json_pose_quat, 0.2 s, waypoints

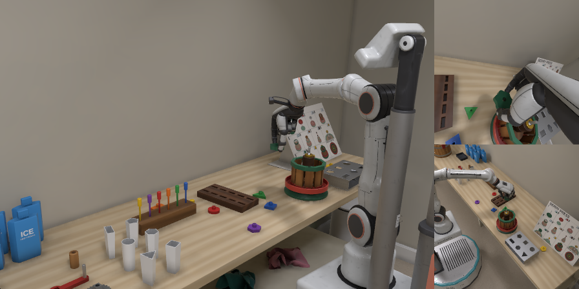R 616 -189 219, 5 5 -100, 87 -50 2, 31, tips 22 30 176, 22 102 178, 9 64 89, -14 60 79, -31 59 73. Base. Camera -536 1112 734, 73 -62 -29, -64 -77 2
{"arm": {"position": [0.616, -0.189, 0.219], "rotation": [0.009, -0.865, -0.500, -0.036], "gripper": 0.031, "thumb": [0.022, 0.030, 0.176], "index": [0.022, 0.102, 0.178], "middle": [0.009, 0.064, 0.089], "ring": [-0.014, 0.060, 0.079], "little": [-0.031, 0.059, 0.073]}, "base": [0.000, 0.000, 0.000]}

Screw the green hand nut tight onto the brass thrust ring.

{"arm": {"position": [0.585, -0.234, 0.231], "rotation": [0.008, -0.866, -0.499, -0.031], "gripper": 0.016, "thumb": [0.024, 0.060, 0.168], "index": [0.026, 0.071, 0.169], "middle": [0.009, 0.063, 0.089], "ring": [-0.015, 0.060, 0.079], "little": [-0.030, 0.059, 0.073]}}
